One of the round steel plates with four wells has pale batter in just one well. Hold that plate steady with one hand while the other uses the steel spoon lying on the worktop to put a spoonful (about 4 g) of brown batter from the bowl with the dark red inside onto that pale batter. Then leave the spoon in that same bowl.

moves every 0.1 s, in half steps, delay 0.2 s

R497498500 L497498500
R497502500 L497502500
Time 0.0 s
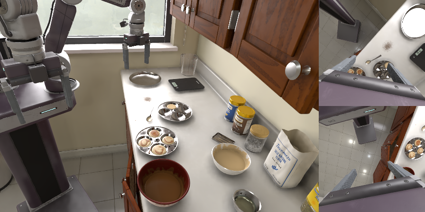C533 R427581363500600500574500567110e365522378 L476595486500600500574500567110e419514461

R497512500e500514500 L497512500e501514502
R497526500e500528500 L497524500e500528500
R497538500e500540500 L499536498e500540500
R499546498e500542500 L499544498e501542502
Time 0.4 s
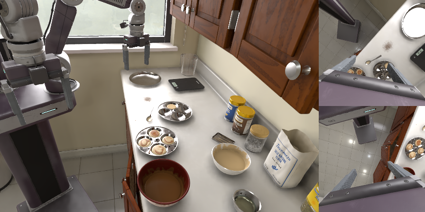C533 R427583363500600500574500567110e365523378 L476597486500600500574500567110e419515461

R499552498e500542500 L497552500e503542500
R497546500e500540500 L497546500e501542502
R497540500e498540501 L497540500e500542500
R497540500e500540500 L497538500e500542500
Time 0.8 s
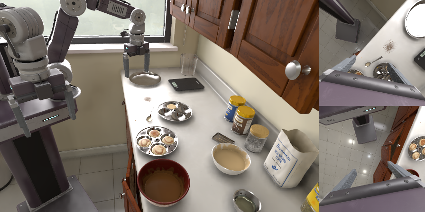C533 R427594363500600500574500567110e365532378 L476607486500600500574500567110e419524461

R497538500e500542500 L497536500e500542500
R497538500e500542500 L499536498e500542500
R497540500e500542500 L499538498e500542500
R497540500e500542500 L497540500e500542500
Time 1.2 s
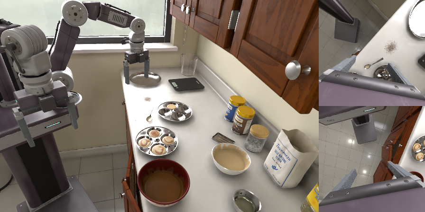C533 R427602363500600500574500567110e365540378 L476616486500600500574500567110e419533461

R497540500e500542500 L497540500e500542500
R497540500e500542500 L497540500e500542500
R499538498e500542500 L497538500e500542500
R499538498e500542500 L497538500e500542500
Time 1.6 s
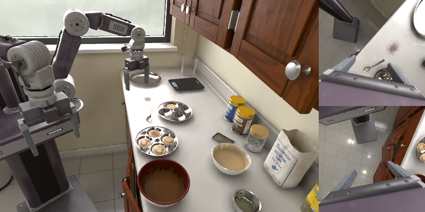C533 R427612363500600500574500567110e365549378 L476625486500600500574500567110e419542461

R497538500e500542500 L499536498e500542500
R497530500e502544499 L499528498e499542498
R497516500e502530499 L499516498e499528498
hold
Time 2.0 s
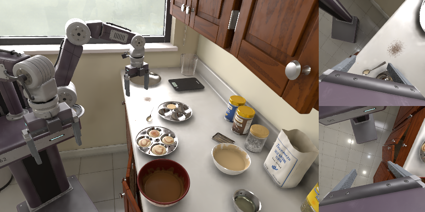C533 R427620363500600500574500567110e365558378 L476633486500600500574500567110e419551461

hold
L508512494504514502481
L522528489510530503460
R499502498 L538544481518550504460
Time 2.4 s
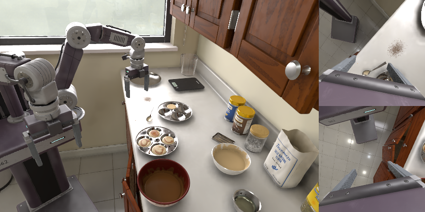C533 R427621363500600500574500567110e365562378 L476634486500600500574500567110e419554461

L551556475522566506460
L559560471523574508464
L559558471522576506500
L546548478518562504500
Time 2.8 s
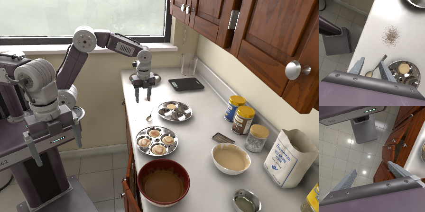C533 R427621363500600500574500567110e365562378 L484643482498599512593497538052e426557459

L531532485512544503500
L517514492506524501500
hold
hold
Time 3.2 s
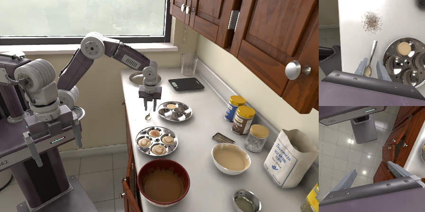C533 R427621363500600500574500567110e365562378 L495654477502597526600501491034e435562454

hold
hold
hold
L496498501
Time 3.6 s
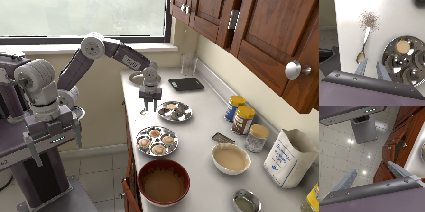C533 R427621363500600500574500567110e365562378 L495655477502597526599500489034e436562454

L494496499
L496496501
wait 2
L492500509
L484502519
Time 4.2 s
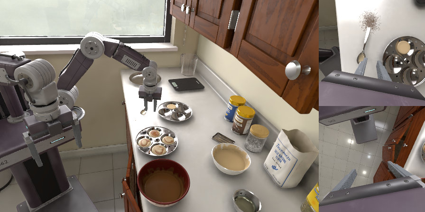C533 R427621363500600500574500567110e365562378 L495654477503597526599500489034e435562454

L478502534
L472504543
L469506548
L470504547502502499500
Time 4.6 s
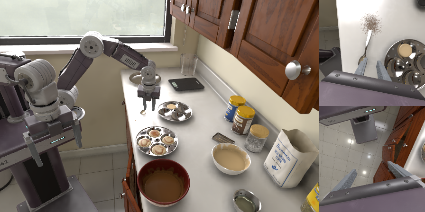C533 R427621363500600500574500567110e365562378 L493655481503597525599500489034e434561456

L474502539
L482502526
L490500513
hold
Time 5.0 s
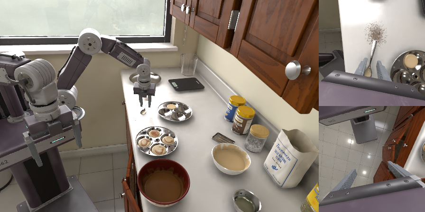C533 R427621363500600500574500567110e365562378 L487656491503597525599500488034e431559459

hold
hold
hold
L500500500500500500494
L500504500
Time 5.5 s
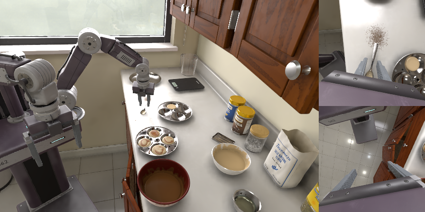C533 R427621363500600500574500567110e365562378 L486657493503597526599500489034e430559460

L500508500500502500500
L500508500
L500508500
L497510500
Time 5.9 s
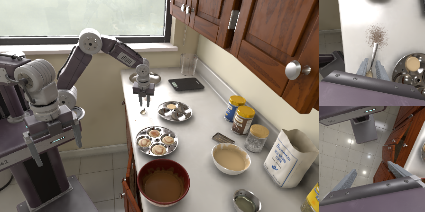C533 R427621363500600500574500567110e365562378 L486657493503597526599500488028e431559460

L497510500
L497508500
L499508498
L499508498
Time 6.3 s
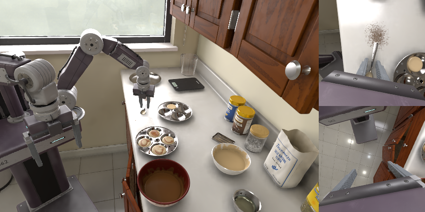C533 R427621363500600500574500567110e365562378 L486660493503597526599500488028e432560461

L497498500
hold
hold
L499498498
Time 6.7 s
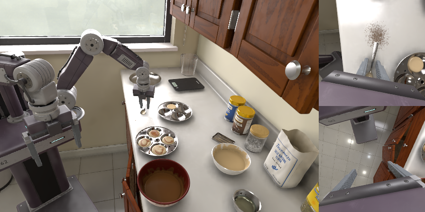C533 R426621363500600500574500567110e365562378 L486661493503596526599500488028e432560461

hold
hold
L499496498
L499496498500500500472
L497496500
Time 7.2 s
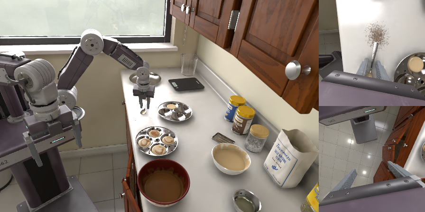C533 R427621363500600500574500567110e365562378 L486661493503597526599500488028e432560461

hold
hold
hold
hold
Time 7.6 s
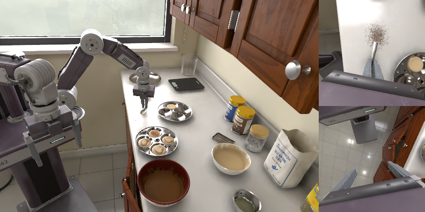C533 R427621363500600500574500567110e365562378 L486660493503597526599500488006e432560461

R500500503504500499500 L499488498
R503500510507500500494 L497480500
R508502517514498499500 L497472500500498500500
R511504524522498499493 L496468498500494500500
R517508532527500500500 L494470495500486500500
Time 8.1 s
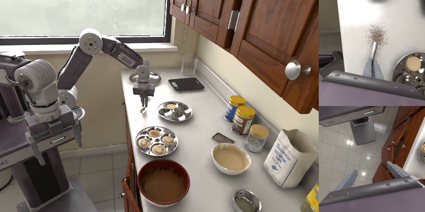C533 R427622364500600503574498567104e366563377 L486658493503597526599500488006e431560460

R523508540534502499491 L491474492500478500500
R526508548539502499500 L489478486500464500500
R528508551544504499490 L484480479500450500500
R530508557547508500500 L482480473500440500500
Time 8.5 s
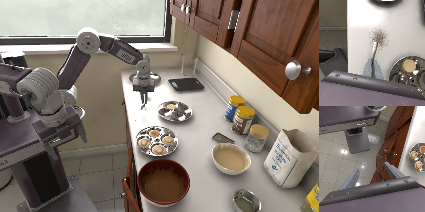C533 R431623371500598522574485565088e371567374 L485652492501597526600500497006e429558459

R534508559550512500489 L481480467498436501500
R536508565554516502500 L481482462498434501500
R539508566555522504488 L485482459498434501500
R542506566554526505500 L485482454500430500500
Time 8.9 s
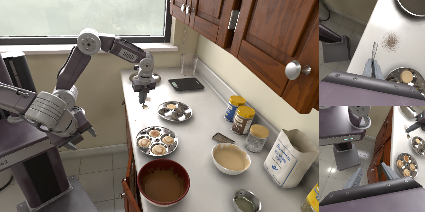C533 R439625385503582557578463550067e377575369 L482648485489597523590500544006e431559458

R543506565552530506489 L486484448500426500500
R543506565552534509500 L490482443498424501500
R545506564548536511500 L496480441497422500500
R545506561545538514500 L502476439499422498500
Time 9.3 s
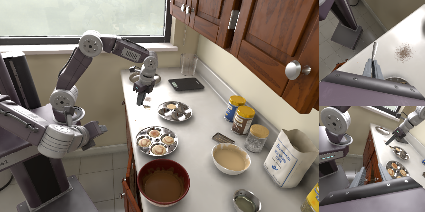C533 R449627399513555583587453517044e381580366 L480644475478597515555500583006e433560456

R543506558544540515500 L505476436500422500500
R542508553538542517500 L509476438498428501500
R543510551533542518497 L514478445497434500500
R539508546529540519500 L516480451499440498500
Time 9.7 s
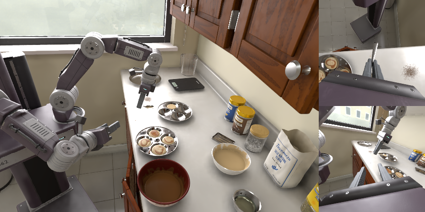C533 R458628410531531590590461483044e382581368 L480640463474597503508499600006e435562455

R534508542527538520500 L517482455499444498500
R530510537523534518500 L516482458499448498500
R527510532518530517500 L517482460498450501500
R520508527514526515500 L518484467498456501500
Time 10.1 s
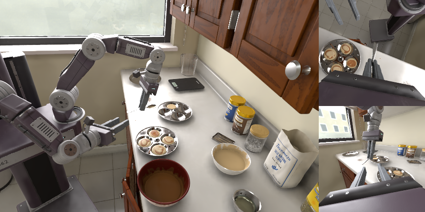C533 R468631421555515582583484447041e383579374 L484636451477597489458500591006e437562453

R516506521511522512500 L517488472499464498500
R509504516509516508500 L510490480499474498500
R504502509505510506500 L506492488500482500500
R501500504 L501494494500490500500
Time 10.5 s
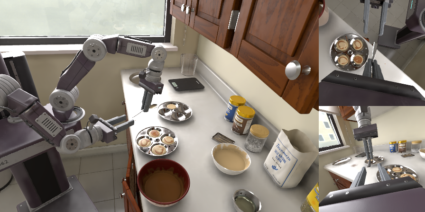C533 R473633426568514572573498432041e383578381 L489633444481597482433500574006e438563453

L499498498
hold
hold
hold
hold
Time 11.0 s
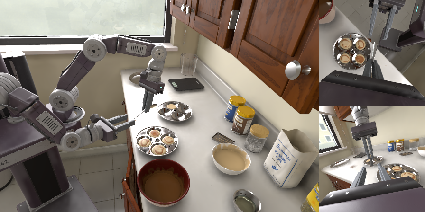C533 R474633427569514571571500430041e382577383 L489633443482596481429500570006e438563452

R496496501
hold
R496496501
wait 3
R501498504
R507498510499500498493
R515500516
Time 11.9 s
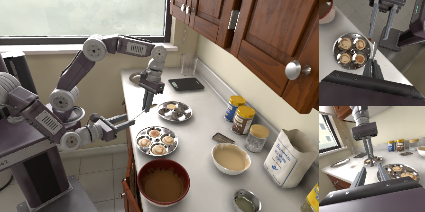C533 R474633427569514571571500430041e382577383 L489633443482596481429500570006e438563452

R518502521500500500487
R520502523
R520500523
R515500516
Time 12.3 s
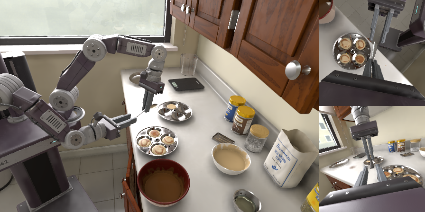C533 R477633430569514571571500430028e384579384 L489633443482596481429500570006e438563452

R508498511
R502498506
R500498503500500500497
hold
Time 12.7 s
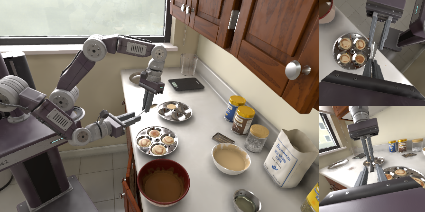C533 R481633434569514571572500430028e386581387 L489633443482596481429500570006e438563452

hold
R497498500500500500474
hold
hold
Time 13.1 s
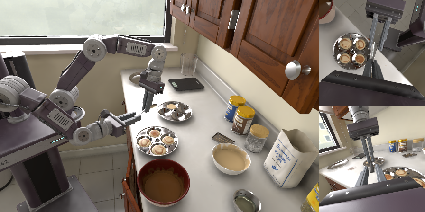C533 R481633435569514571572500430025e386582387 L489633443482596481429500570006e438563452

hold
hold
L497498500502500499534
hold
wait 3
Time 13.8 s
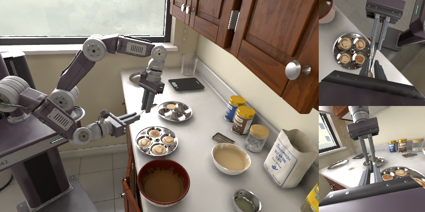C533 R481633435569514571572500430014e386582387 L489633443482597482429500570033e438563452

hold
L497496500
L497490500
L497484500
L496480501
R497496492500502500500 L496482508502498499500
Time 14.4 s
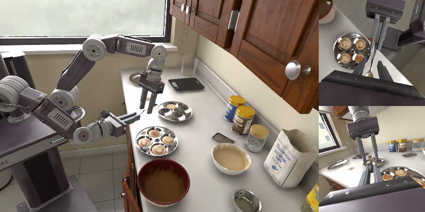C533 R481633435569514571572500430014e386581387 L489632443482597482429500570040e438563452

R497490480498504501500 L497490520509494496500
R497482460495508504500 L501506539518488491500
R497476440492512506500 L510526557528482484500
R499470421492516509500 L533546575534478479520
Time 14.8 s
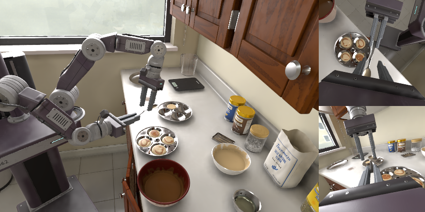C533 R481633433570515570571500429014e385580386 L489629444483597483428500569040e436562452

R500466413493518510500 L566558583538478474500
R502462406491520512500 L601562582537482473500
R506458394490524513500 L625558574534486472500
R506458381489526516500 L623548561528490474500
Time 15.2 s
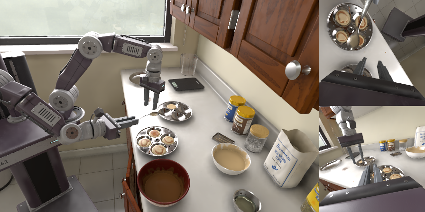C533 R481627417576523561563500422014e379573381 L497638459498600505417496556042e435561452

R506464374490526517500 L595534541520494480500
R506472374490526517500 L560518523512498486500
R508476377492528516500 L526504511
R509486388492526516500
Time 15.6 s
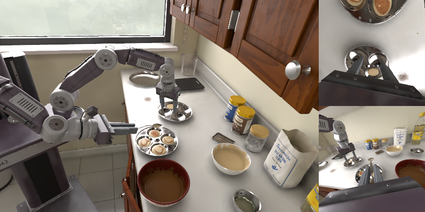C533 R483619392582536545548500412014e371566376 L521649472512596525413499549060e449574453

R510498403494522515500
R510514413495520514500
R510528420496518511500
R509532436497514510500
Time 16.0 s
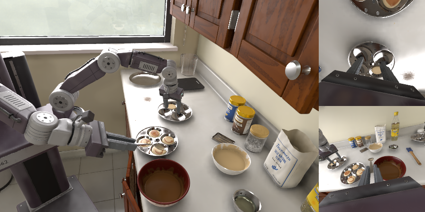C533 R485617368583548528532500405014e370567371 L525650474515595527413500549060e451576453

R505528454498510507500
R500518473498508504500
hold
hold
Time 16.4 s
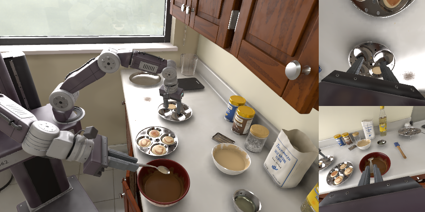C533 R487622355581555519522500403014e374572367 L525650473516595527413500549060e451575453

hold
hold
L497502500
L497508500500500500497
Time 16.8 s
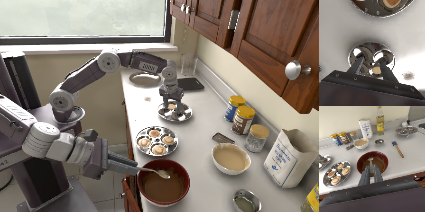C533 R487624353581556516520500402014e374572367 L525650474516595527413500549060e451575453

L498516501
L498522501
L497524502
R497498500 L497522502500500500497
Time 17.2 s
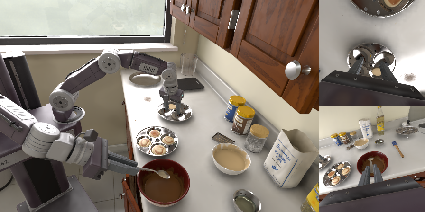C533 R487624353581556516520500402014e374572367 L525653474515595527413500549057e451576453

L498516501
L498510501
hold
L497500500
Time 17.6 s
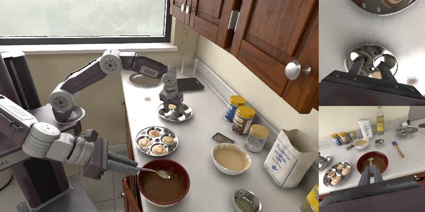C533 R487624353581556516520500402014e374573367 L525657474515595527413500549054e452577453

hold
L497498500500500500497
L497498500500500500496
hold
L496498501500500500497
